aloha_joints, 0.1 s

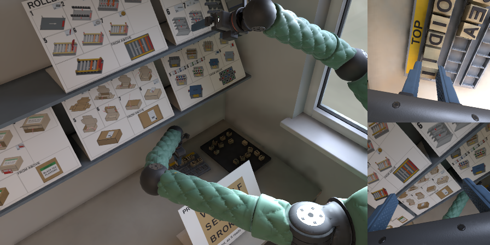R joints 115 -14 -52 80 57 -93 86, 589 441 945, 69 52 -51, 29 -84 -46, 110. L joints 82 57 -107 75 92 -65 -46, 845 567 57, 0 0 -100, -91 -41 0, 25. Torso joints 869. Base. Camera -372 644 1442, 74 -8 -67, -15 -99 -5
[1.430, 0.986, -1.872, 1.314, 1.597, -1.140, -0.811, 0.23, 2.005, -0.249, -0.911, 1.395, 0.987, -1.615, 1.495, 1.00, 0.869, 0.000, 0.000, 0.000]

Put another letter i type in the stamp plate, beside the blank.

[1.412, 0.980, -1.869, 1.305, 1.590, -1.123, -0.811, 0.00, 2.005, -0.248, -0.910, 1.395, 0.987, -1.615, 1.495, 1.00, 0.869, 0.000, 0.000, 0.000]
